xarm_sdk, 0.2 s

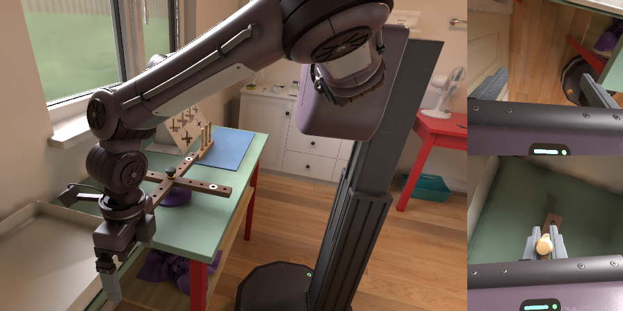R 673 29 171, 47 16 -87, 33 -95 0, 13. L 424 463 155, 0 0 -100, 0 -100 0, 110. Base. Camera 212 782 568, 11 -89 -45, -98 -16 7
right.set_servo_cartesian([672.7, 29.1, 171.3, 179.8, -29.9, 19.1])
right.set_gripper_position(101)
left.set_servo_cartesian([423.7, 463.0, 155.4, 179.9, 0.1, 0.0])
left.set_gripper_position(850)
base.move(0.0, 0.0, 0.0)

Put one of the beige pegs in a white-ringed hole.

right.set_servo_cartesian([672.8, 29.5, 170.9, 179.8, -29.9, 19.2])
right.set_gripper_position(2)
left.set_servo_cartesian([423.7, 463.4, 155.3, 179.9, 0.2, 0.0])
